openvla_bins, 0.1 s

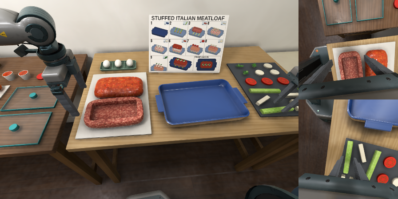R 586 25 627, 0 65 76, -13 -76 64, 38. L -264 -5 532, 0 65 76, -11 -76 64, 128. Base. Head -9 49. Camera 544, 0 -65 -76

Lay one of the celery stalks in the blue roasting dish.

129 131 132 128 128 128 77 128 128 128 128 128 128 255 128 128 128 128 128
